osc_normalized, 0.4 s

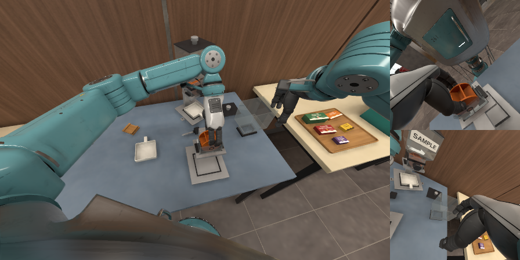R 480 -140 312, 0 0 -100, 100 0 0, 68, tips 16 5 125, 22 88 126, 4 88 126. L 402 45 229, -1 -1 -100, 89 46 -1, 38, tips 15 -20 124, 20 -73 125, 4 -73 125. Base. Camera 137 21 587, 60 17 -78, 28 -96 0

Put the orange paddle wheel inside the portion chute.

[0.000, 0.000, 0.000, 0.000, 0.000, 0.000, -0.42, 0.000, 0.000, 0.000, 0.000, 0.000, 0.000, 0.000, 0.000, 0.000, -0.001, 0.000, -0.045, 0.000, 0.000, 0.000, 0.53, 0.000, 0.044, 0.025, 0.003, -0.053, 0.016, -0.003, -0.023, 0.007, 0.000, 0.000, 0.000]
